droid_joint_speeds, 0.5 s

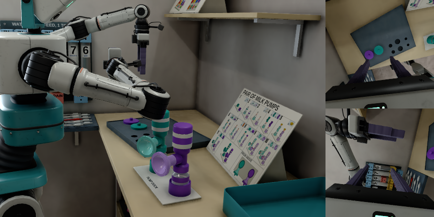R joints 71 25 -77 120 16 -24 -31, 420 184 353, 33 94 0, 0 0 -100, 83. L joints 108 26 -88 61 100 -106 17, 566 201 302, 0 0 -100, -33 -94 0, 78. Torso joints 379. Base. Camera -149 -1214 529, 49 83 -25, 87 -50 3

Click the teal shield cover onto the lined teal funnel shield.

[0.62, 0.41, -0.25, 0.28, 0.85, -0.29, 0.03, 0.39, -0.31, 0.16, -0.01, 0.31, -0.16, 0.27, -0.35, 0.72, 0.000, 0.000, 0.000, 0.000]
